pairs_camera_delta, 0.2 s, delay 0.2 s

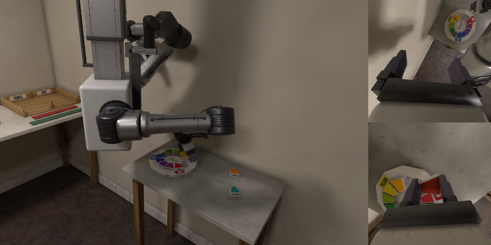R 42 170 1235, 32 83 45, 19 40 -89, 44. L -216 -358 1362, 45 81 37, -30 53 -79, 94. Base. Camera 1534, 5 -91 -41

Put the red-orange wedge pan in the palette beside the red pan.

R: position x=-33 y=-4 z=+31 rotation rx=+1.6 ry=-28.4 rz=-12.4 grip=-10 | L: position x=+0 y=+0 z=+0 | base forward=+0 left=+0 turn_left=+0.0
